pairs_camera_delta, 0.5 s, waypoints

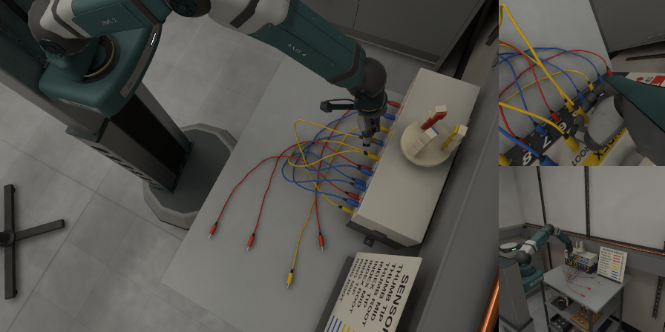R 299 -58 841, 19 83 52, 45 -54 71, 2, tips 18 34 106, 19 57 107, 6 45 62. Base. Camera 945, -13 -31 -94

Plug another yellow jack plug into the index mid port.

position x=+4 y=+4 z=+1 rotation rx=-0.8 ry=-3.8 rz=-2.0 grip=-2 thumb thumb_x=+1 thumb_y=+7 thumb_z=-3 index index_x=+2 index_y=-8 index_z=-6 middle middle_x=+0 middle_y=+0 middle_z=+0 | base forward=+0 left=+0 turn_left=+0.0
